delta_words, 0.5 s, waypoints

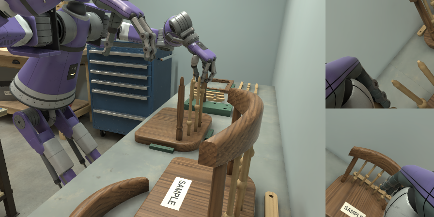R -78 80 583, 0 100 0, 93 0 -36, 96, tips 15 -12 123, 21 106 124, 4 106 125, -13 107 122. L 157 217 915, 8 99 9, -81 1 59, 11, tips 13 -26 124, 23 -46 124, 6 -57 126, -10 -36 60. Base. Camera 448, 1 35 94, 100 -2 0

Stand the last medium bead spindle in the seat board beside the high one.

R right 0 ccw 1 L up 50 tipaway 0 open 13t502498500i500479501m500491499r500496506 B499500500
